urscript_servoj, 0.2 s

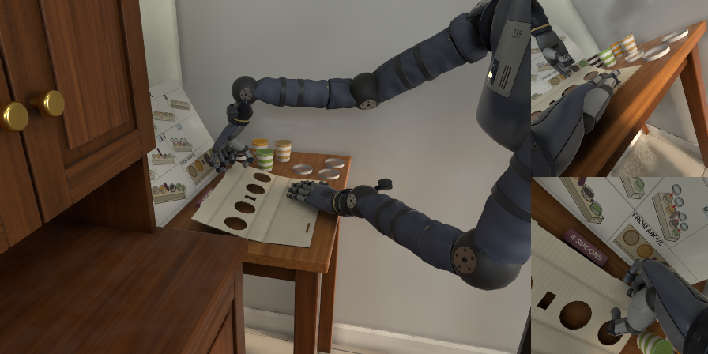R joints 52 20 -36 54 35 -79 17, 659 -252 847, -35 1 -93, 93 -4 -35, 30, tips 16 16 107, 16 80 107, 6 44 74, -10 40 66, -21 39 60. L joints 14 -1 -59 77 -3 -22 28, 424 -211 753, 18 -44 -88, -69 58 -43, 30, tips 55 -104 74, 27 -143 97, 4 -153 102, -17 -144 98, -40 -123 84. Torso joints 739. Base. Camera 393 803 1302, 16 -90 -40, -99 -17 -1
servoj([0.9064, 0.3518, -0.6244, 0.9357, 0.6053, -1.3722, 0.2908]) # right
rq_move(175) # right
set_thumb([0.016, 0.016, 0.107]) # right
set_index([0.016, 0.080, 0.107]) # right
set_middle([0.006, 0.044, 0.074]) # right
set_ring([-0.010, 0.040, 0.066]) # right
set_little([-0.021, 0.039, 0.060]) # right
servoj([0.2438, -0.0205, -1.0308, 1.3410, -0.0537, -0.3909, 0.4966]) # left
rq_move(176) # left
set_thumb([0.055, -0.104, 0.074]) # left
set_index([0.027, -0.143, 0.097]) # left
set_middle([0.004, -0.153, 0.102]) # left
set_ring([-0.017, -0.144, 0.098]) # left
set_little([-0.040, -0.123, 0.084]) # left
set_torso([0.739])
set_base([0.000, 0.000, 0.0000])

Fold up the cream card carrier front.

servoj([0.9273, 0.3405, -0.6264, 0.9009, 0.6244, -1.4239, 0.2760]) # right
rq_move(215) # right
set_index([0.018, 0.063, 0.103]) # right
set_ring([-0.010, 0.040, 0.065]) # right
set_little([-0.021, 0.039, 0.059]) # right
servoj([0.2982, -0.0153, -1.0734, 1.2886, 0.0650, -0.4299, 0.5104]) # left
rq_move(177) # left
set_ring([-0.018, -0.136, 0.106]) # left
set_little([-0.045, -0.109, 0.096]) # left
set_torso([0.738])
set_base([0.000, 0.000, 0.0005])
